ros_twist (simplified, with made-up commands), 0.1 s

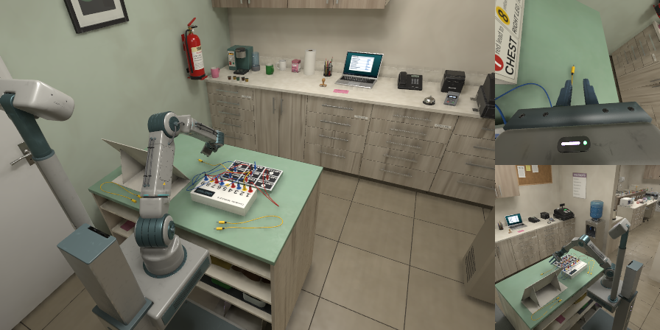R 682 239 148, 37 67 -64, 88 -2 48, 22. Base. Camera -372 -651 996, 70 42 -58, 47 -88 -6

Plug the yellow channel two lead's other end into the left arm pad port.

twist: {linear: {x: 0.087, y: 0.118, z: -0.174}, angular: {x: 0.37, y: 0.88, z: -0.30}}
gripper: {position: 0.022}
cmd_vel: {linear: {x: 0.000, y: 0.000}, angular: {z: 0.00}}
